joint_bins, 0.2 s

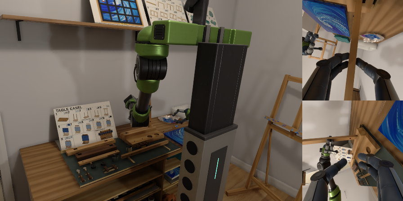R joints 56 -14 99 107 -95 90, 419 -307 192, 70 60 -39, -35 -20 -92, 26, tips 0 -22 145, 12 21 146, -12 21 146. L joints -23 26 70 44 -42 -147, 620 -203 228, -12 -91 -40, 98 -6 -16, 10, tips 0 13 144, 12 -14 146, -12 -13 147. Torso joints 673. Base. Camera -619 762 773, 75 -59 -29, -61 -79 6

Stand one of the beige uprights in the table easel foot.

128 128 128 128 128 128 54 128 128 128 128 128 128 128 128 128 128 128 126 130 130 126 0 128 128 128 128 128 128 128 128 128 128 128 128 128
